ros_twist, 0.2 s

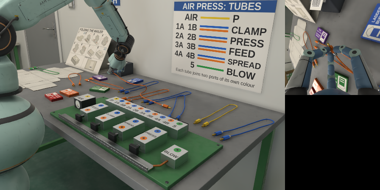R 638 99 63, 34 63 -70, -25 -65 -71, 9, tips 0 -16 146, 14 3 144, -8 -1 142. Base. Camera -382 -778 406, 78 52 -34, 55 -83 0

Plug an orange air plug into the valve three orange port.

twist: {linear: {x: -0.002, y: -0.005, z: 0.150}, angular: {x: -0.49, y: -0.34, z: 0.34}}
gripper: {position: 0.000}
thumb: {thumb_x: 0.000, thumb_y: 0.000, thumb_z: 0.000}
index: {index_x: 0.000, index_y: 0.000, index_z: 0.000}
middle: {middle_x: 0.000, middle_y: 0.000, middle_z: 0.000}
cmd_vel: {linear: {x: 0.000, y: 0.000}, angular: {z: 0.00}}
